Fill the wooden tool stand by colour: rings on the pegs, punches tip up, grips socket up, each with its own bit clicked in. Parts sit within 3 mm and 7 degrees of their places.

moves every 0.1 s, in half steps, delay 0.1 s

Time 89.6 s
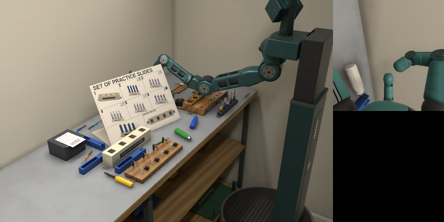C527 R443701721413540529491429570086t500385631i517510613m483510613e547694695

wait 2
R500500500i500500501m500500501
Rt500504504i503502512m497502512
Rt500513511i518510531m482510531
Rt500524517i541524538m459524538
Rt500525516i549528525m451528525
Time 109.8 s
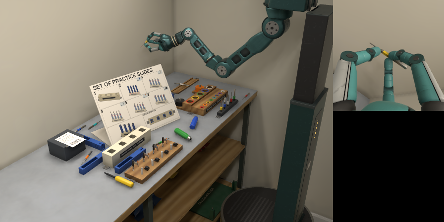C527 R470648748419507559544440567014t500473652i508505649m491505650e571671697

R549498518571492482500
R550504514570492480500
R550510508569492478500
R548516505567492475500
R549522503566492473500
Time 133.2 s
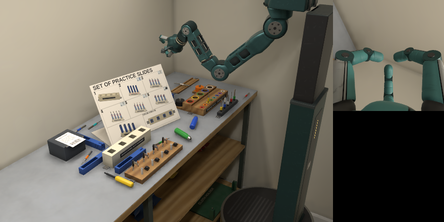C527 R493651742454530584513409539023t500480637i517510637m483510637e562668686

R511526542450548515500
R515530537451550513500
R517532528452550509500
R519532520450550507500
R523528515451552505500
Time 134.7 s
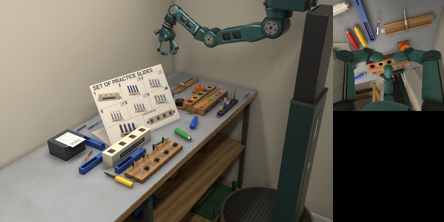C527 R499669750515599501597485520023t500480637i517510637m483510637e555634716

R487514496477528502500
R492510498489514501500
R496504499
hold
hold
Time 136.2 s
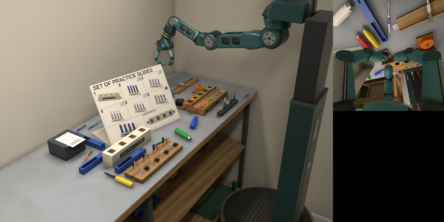C527 R496686748512597479599488501023t500480637i517510637m483510637e556641719

R500546500e500548500
R500548500e500550500
R500548500e500548500
R500548500e500548500
R500548500e500548500
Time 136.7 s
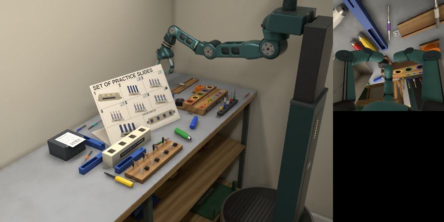C527 R496699748512597479599488501023t500480637i517510637m483510637e556654719

R500546500e500548500
R500546500e500548500
R500546500e500548500
R500544500e500548500
R500536500e500542500
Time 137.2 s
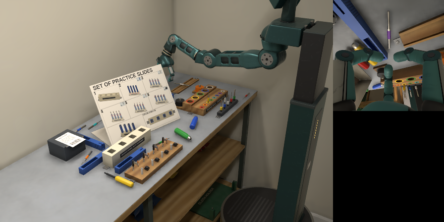C527 R496711748512597479599488501023t500480637i517510637m483510637e556666719

R500522500e500530500
R500510500
hold
hold
Rt500510507i492495502m503498504
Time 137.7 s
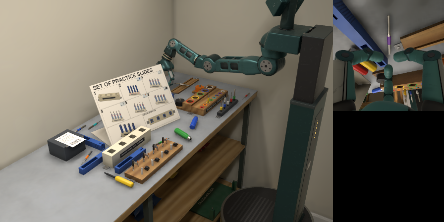C527 R496716748512597479599488501023t500480637i517510637m483510637e556672719

Rm493504506
Rt500510505i492495502m492505506
Rt500504502i492495501m490506506
Rt500502502i494497502m493504505
Ri497498503m495503505
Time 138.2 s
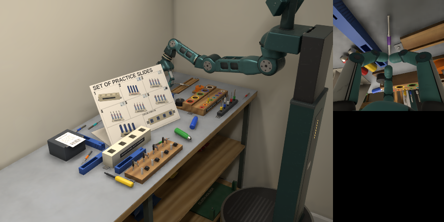C527 R496717748512597479599488501014t500491644i508505640m476514644e556672719

Rt500500501i500500504m495503504
Ri502501505m495503504
Rt500500501i503502505m494503504
Rt500497503i504502505
Rt500493506i505503505
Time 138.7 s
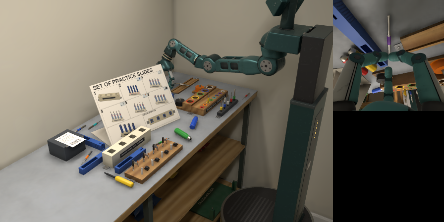C527 R496717748512597479599488501021t500491647i508505646m467519651e556672719

Ri504503505
Ri502501502
R502504501i501501501
R504508501500498500500
R504512501
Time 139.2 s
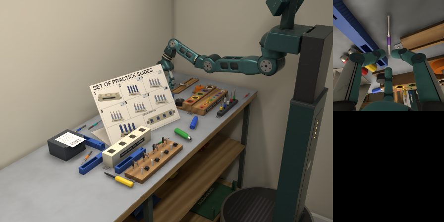C527 R496717748512597479599488501031t500484653i513508652m465520653e556673719

R502514501
R500514500
R500512500
R500512500
R500512500
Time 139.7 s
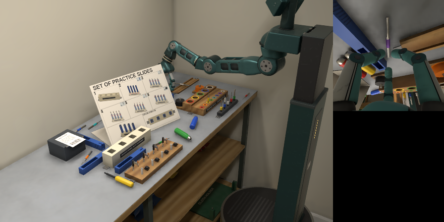C527 R497720749512597479599488502032t500484653i513508652m465520653e556674719

R500512500
R500512500
R500512500
R500512500
R500512500
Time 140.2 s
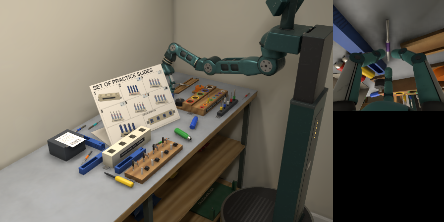C527 R497723749512597479599488502032t500484653i513508652m465520653e557675719

R500512500
R500512500
R501512498
R501510498
R501510498
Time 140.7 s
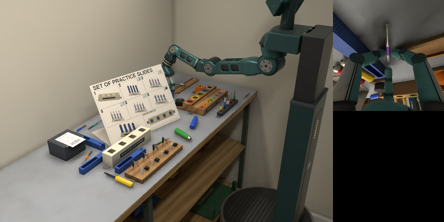C527 R496726749512597479599488502031t500484652i513508652m465520653e557676719

hold
R500500500t500499501
Rt500498502i501501501
Rt500498502
Rt500497502
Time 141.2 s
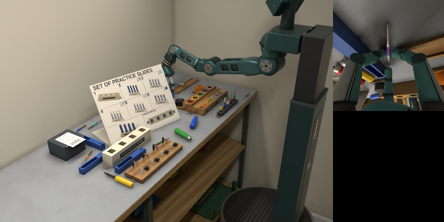C527 R496726749512597479599488502031t500485653i514508653m465520653e557676719

Rt500496501
Ri499500500
Rt500501500i492495496
Rt500511496
R502502499t500512495i492495495
Ri492495495
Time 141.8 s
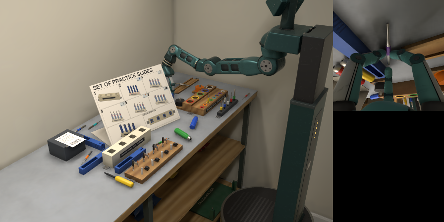C527 R496726749512597479599488502026t500487652i509505650m465520653e557676719

hold
hold
hold
hold
Rt500503499
Ri492496495
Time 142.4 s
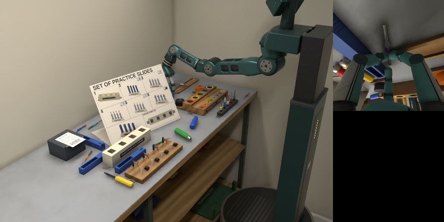C527 R497726748512597479599488502022t500493650i508505650m465520653e557677719

hold
hold
R498492501
R498480501
R498460499
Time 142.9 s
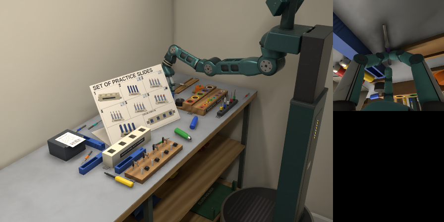C527 R497725749512597479599488502022t500493650i508505650m465520653e557676719

R500448500
R500458500
hold
hold
hold
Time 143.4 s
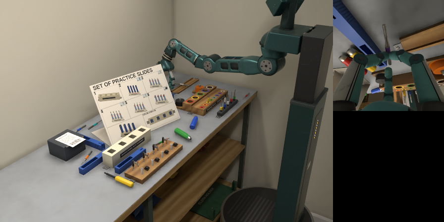C527 R496717749512597479599488502022t500493650i508505650m465520653e556673719

R500498500
R500490500e500492500
R500480500e501480498
R500468500e501468498
R500460500e501460498
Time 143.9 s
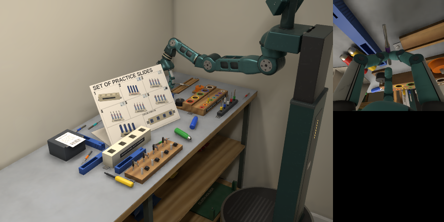C527 R496715749512597479599488502022t500493650i508505650m465520653e556671719

R501452498e498458499
R500450500e501456498
R500452500e498456499
R500460500e500460500
R500464500e501464498
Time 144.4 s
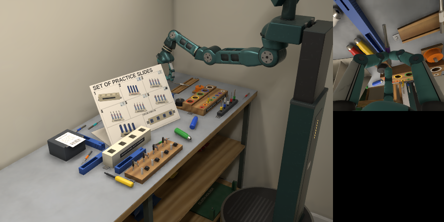C527 R496703749512597479599488502022t500493650i508505650m465520653e556660719

R500464500e501464498
R500462500e501462498
R500458500e500460500
R500466500e501466498
R500466500e501466498
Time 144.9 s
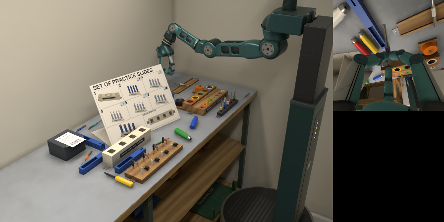C527 R496693749512597479599488502022t500493650i508505650m465520653e556650719

R500464500e501464498
R500462500e501464498
R500464500e501464498
R500468500e501466498
R500464500e501464498
